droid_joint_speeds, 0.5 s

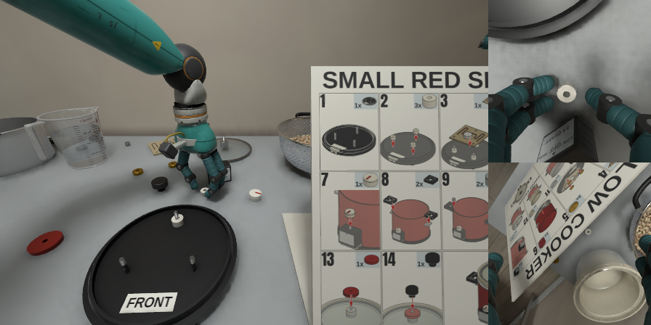R joints 102 90 -78 100 107 -94 -12, 440 -375 300, 0 0 -100, 71 71 0, 126, tips 0 -75 146, 12 74 147, -12 74 147. L joints 98 32 -108 67 -70 59 111, 543 92 23, -2 -3 -100, 45 89 -4, 29, tips 0 24 146, 12 -23 147, -12 -23 147. Torso joints 474. Base. Head 0 29. Camera 199 0 273, 88 0 -48, 0 -100 0

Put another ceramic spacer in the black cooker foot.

[0.00, 0.00, 0.00, 0.00, 0.00, 0.00, 0.00, 0.00, 0.000, 0.000, 0.000, 0.000, 0.000, 0.000, 0.000, 0.000, 0.000, -0.01, 0.00, -0.01, 0.00, -0.01, -0.01, 0.00, 0.78, 0.000, -0.004, 0.000, 0.000, 0.004, 0.000, 0.000, 0.004, 0.000, 0.000, 0.000, 0.000, 0.000, 0.00, 0.00]
